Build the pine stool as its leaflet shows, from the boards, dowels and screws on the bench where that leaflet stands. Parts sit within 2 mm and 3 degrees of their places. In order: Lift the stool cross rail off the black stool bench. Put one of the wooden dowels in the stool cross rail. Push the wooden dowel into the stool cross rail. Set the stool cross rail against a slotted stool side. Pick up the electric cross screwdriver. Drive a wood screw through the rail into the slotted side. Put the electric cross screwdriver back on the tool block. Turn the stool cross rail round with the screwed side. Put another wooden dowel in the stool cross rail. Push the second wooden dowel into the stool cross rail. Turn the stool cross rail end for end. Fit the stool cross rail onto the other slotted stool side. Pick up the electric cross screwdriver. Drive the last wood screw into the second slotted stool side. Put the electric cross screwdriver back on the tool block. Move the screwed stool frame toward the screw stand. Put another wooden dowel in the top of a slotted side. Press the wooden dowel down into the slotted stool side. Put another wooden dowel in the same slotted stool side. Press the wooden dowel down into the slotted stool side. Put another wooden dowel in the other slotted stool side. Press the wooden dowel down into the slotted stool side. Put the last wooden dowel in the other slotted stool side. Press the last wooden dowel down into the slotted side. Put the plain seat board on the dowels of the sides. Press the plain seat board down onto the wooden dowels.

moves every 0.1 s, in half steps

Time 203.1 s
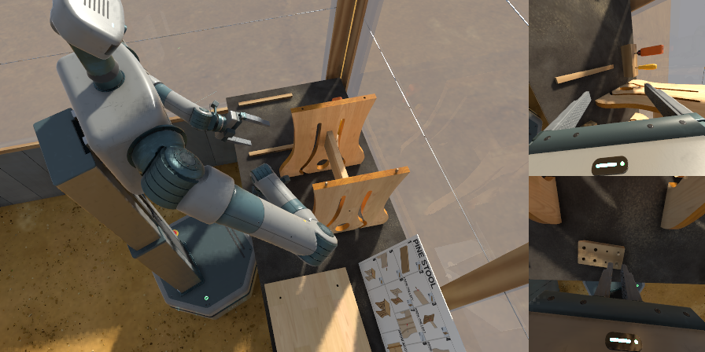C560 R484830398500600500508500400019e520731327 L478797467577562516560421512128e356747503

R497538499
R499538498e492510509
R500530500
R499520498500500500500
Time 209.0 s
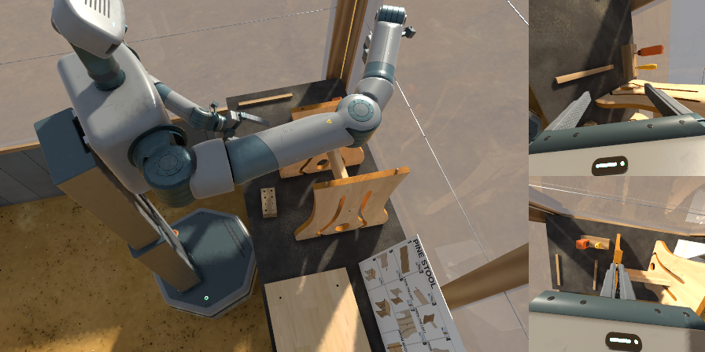C560 R574725458500600500519500402006e542664378 L478797467577561516560421512128e356747503

R494530497e499512507
R495530496
R496528498
R496524498500500500500
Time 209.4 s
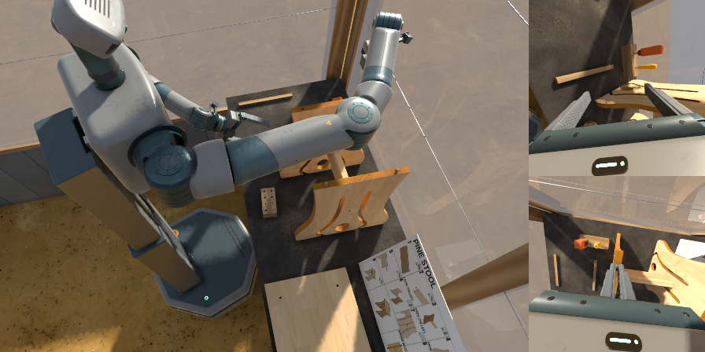C560 R573730458500600500519500402006e542666378 L478797467577561516560421512128e356747503

R499520498
hold
hold
hold
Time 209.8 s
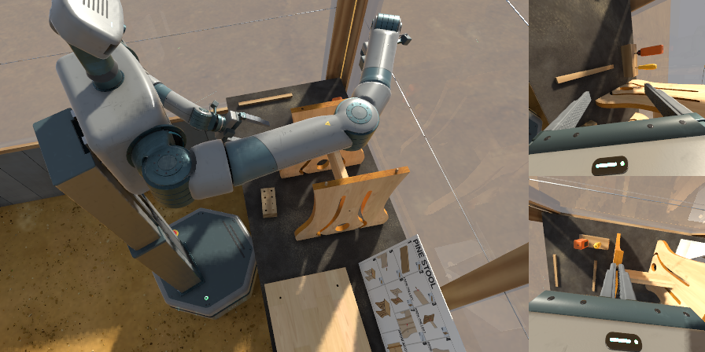C560 R573731458500600500519500402006e541667378 L478797467577561516560421512128e356747503

hold
R502502499
R501496497500500500513
hold
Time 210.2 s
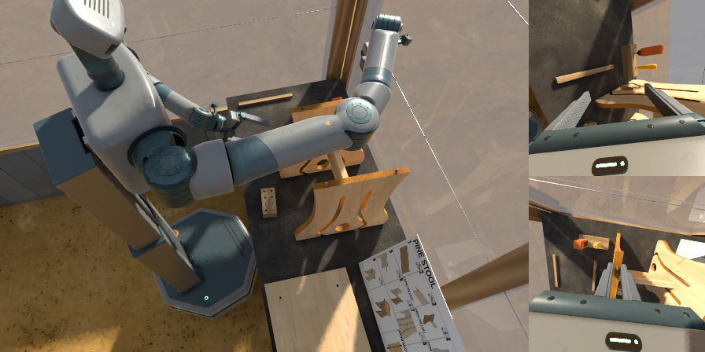C560 R573732458500600500519500402019e541667379 L478797467577562516560421512128e356747503

R499494498
hold
hold
R498488497
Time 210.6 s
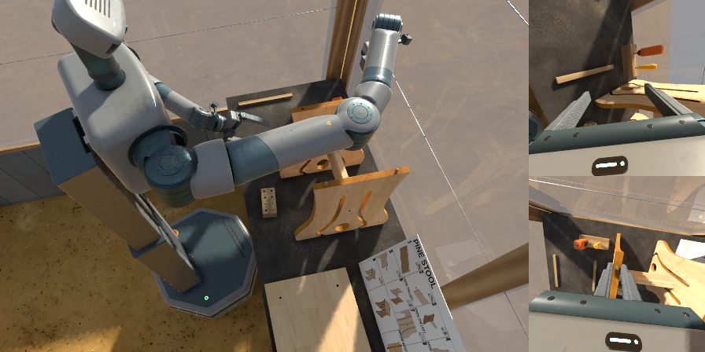C560 R573731458500600500519500402019e541667378 L478797467577561516560421512128e356747503

R499480498
R496474505
R493474513
R492486518
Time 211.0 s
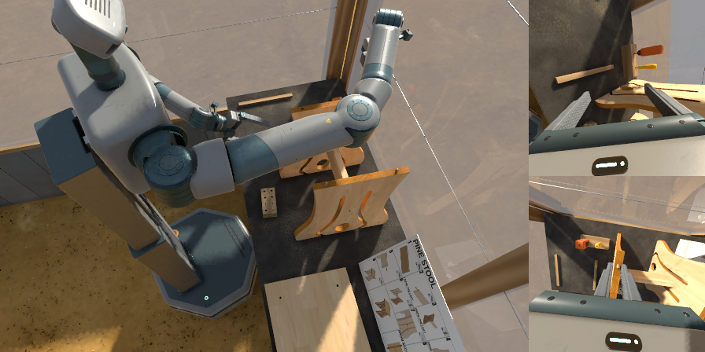C560 R573728459500600500519500402019e541665379 L478797467577562516560421512128e356747503

R492500518
R493514513
R496524505
R497530499
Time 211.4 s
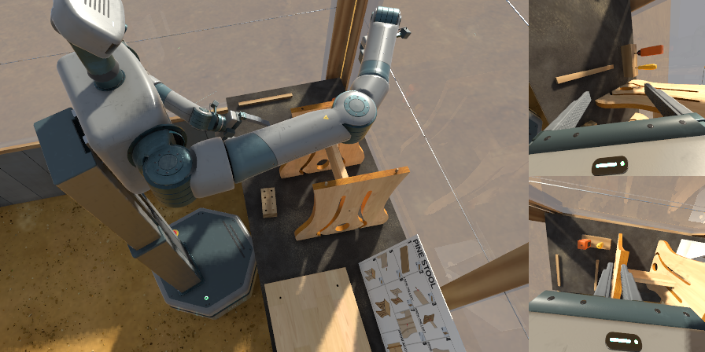C560 R572729461500600500519500402019e540665382 L478797467577561516560421512128e356747503

R499538498
R499544498
R499544498
hold
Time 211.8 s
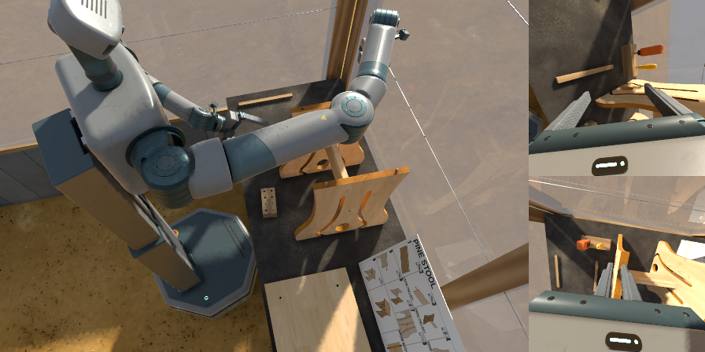C560 R572730461501600500519499402019e540667383 L478796466577561516560421512128e356747503

hold
hold
R499524498
R498512497
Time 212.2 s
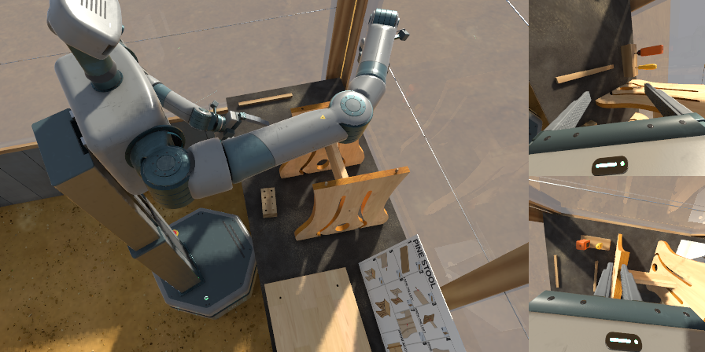C560 R572731461501600499519499402019e539667384 L478797467577561516560421512128e356747503

R492490493505500497500
R484468488508500493500e518486451
R468454477515500487500e531482421
R453446462519502480500e534480393
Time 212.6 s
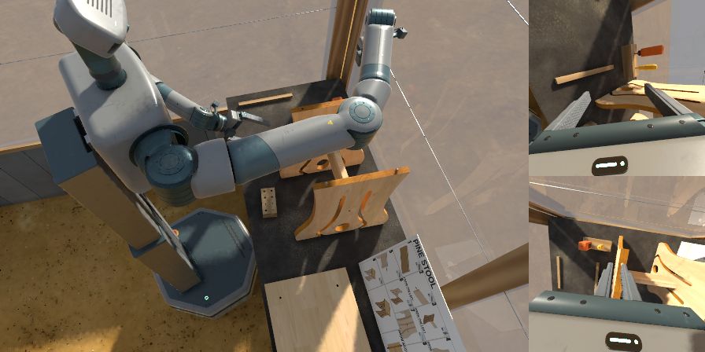C560 R570727460506600503519502402019e542665377 L479797467577562516560421512128e356747503

R437466449523502476500
R428492442528502473500
R424518439530502472500
R421542437533502470500
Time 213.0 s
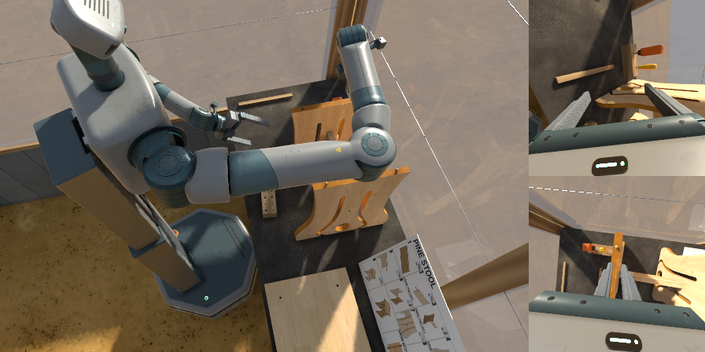C560 R559726451522596518519514403019e547666357 L478796466577561516560421512128e356747503

R415560435535502469500
R413572435535502469500
R411576436534502471500
R412580437532502475500
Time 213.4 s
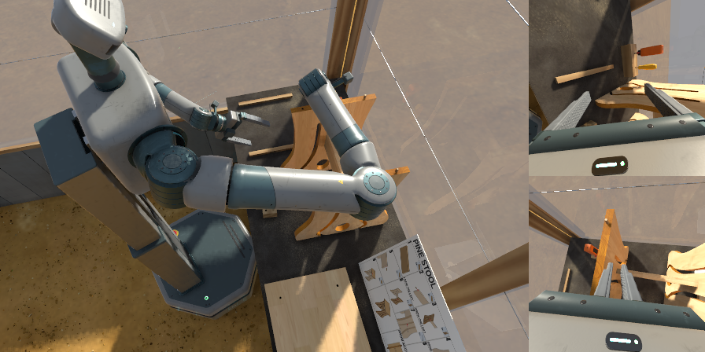C560 R546737441539585535522528407019e547678339 L478797467577562516560421512128e356747503

R415584440528502480500e474592430
R416590442520502486500e471590441
R419596442514502492500e468586451
R421602441e465586458
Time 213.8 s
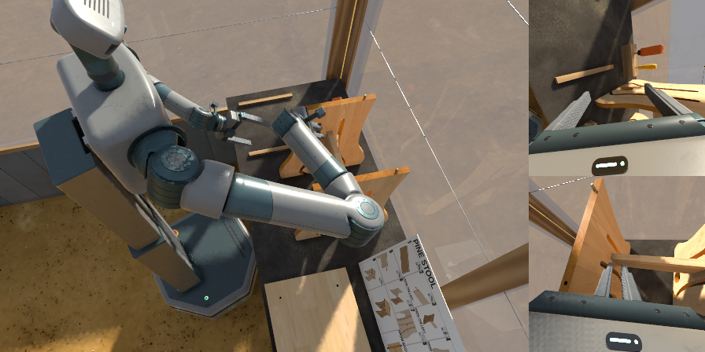C560 R533752432546578543523537410019e542693328 L478797467577562516560421512128e356747503

R422606443504500500500e463584459
R425608444502500503500e459580464
R424612442499502507500e460572465
R423612440493502513500e463562471
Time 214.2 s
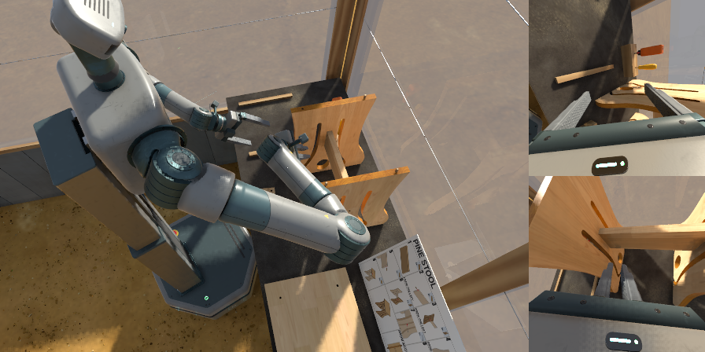C560 R521770423545578544522538410019e536706322 L478797466577562516560421512128e356747503

R419612438488502519500e467552478
R418614436480502525500e474542487
R420614435474502531500e479536496
R421618437469502534500e485530506
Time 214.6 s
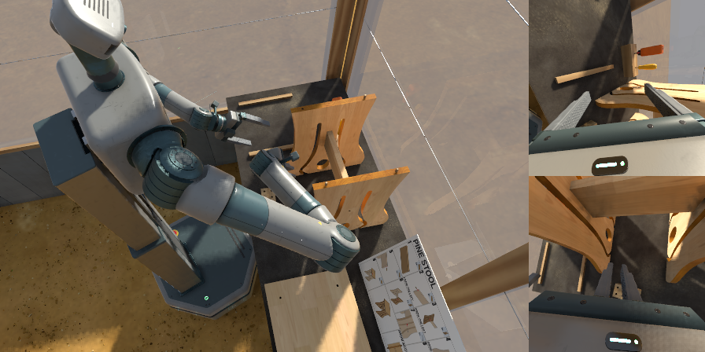C560 R510786414536586536517532407019e531714319 L478797466577562516560421512128e356747503

R424620439465502536500
R428624442463502537500
R433626446464502539500e486530528
R440624451465504536500e486530533
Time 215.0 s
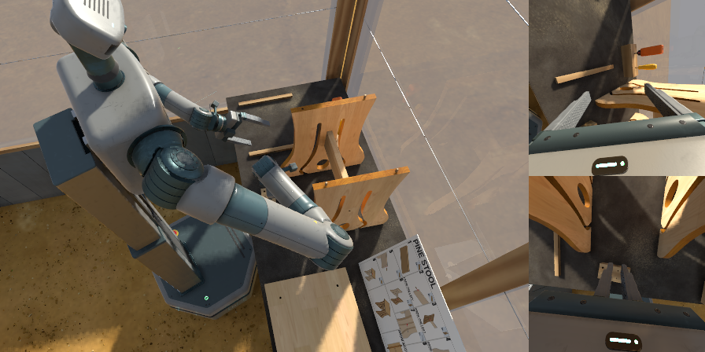C560 R499806405518597518511516402019e528719322 L478797467577562516560421512128e356747503

R451614459468504532500
R462598469475502525500
R474574478482502517500
R483550487490500510500
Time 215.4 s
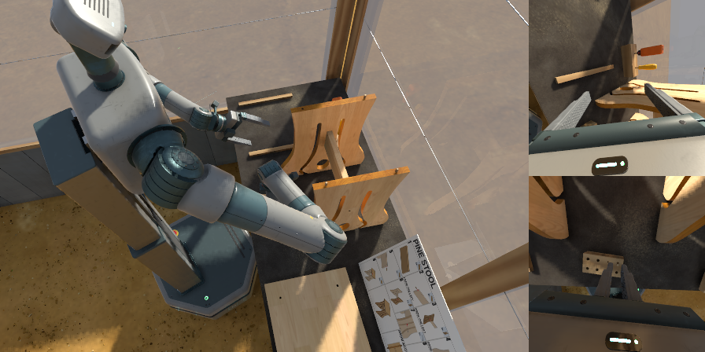C560 R492824399502600503508502400019e526724327 L478797467577562516560421512128e356747503

R492528493
R496512498
hold
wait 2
R499504498
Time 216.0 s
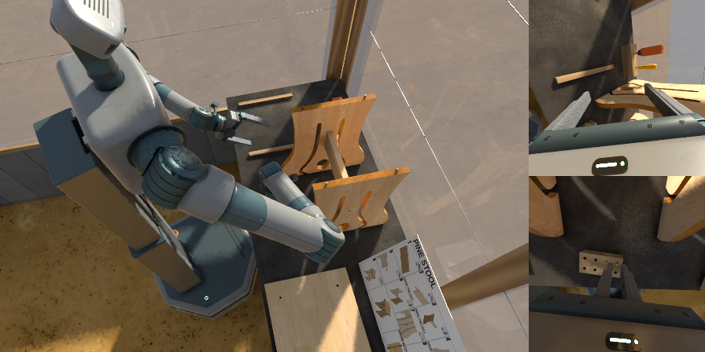C560 R491827398500600500508500400019e525726328 L478797467577562516560421512128e356747503

R499510498
R496524498
R496534498e494512510
R498538497e493514511
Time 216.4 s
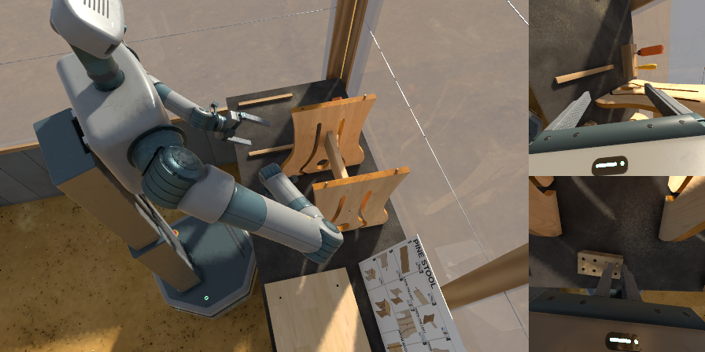C560 R491831398500600500508500400019e524727328 L478797467577562516560421512128e356747503

R499536498
R500528500
R497520499
hold
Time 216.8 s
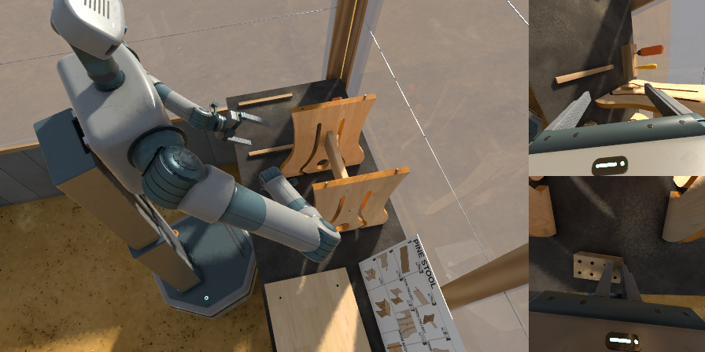C560 R491835398500600500508500400019e522729330 L478797467577562516560421512128e356747503

hold
hold
hold
R499498498500502500481
hold
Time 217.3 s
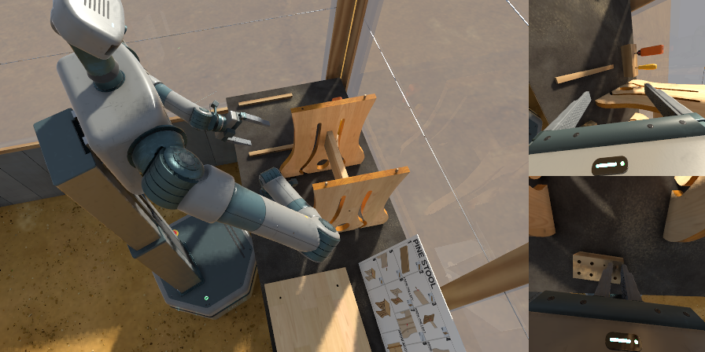C560 R491836398500600501508500400007e522730330 L478797467577562516560421512128e356747503

hold
hold
R500496500
R500490500
R497476499500498500500
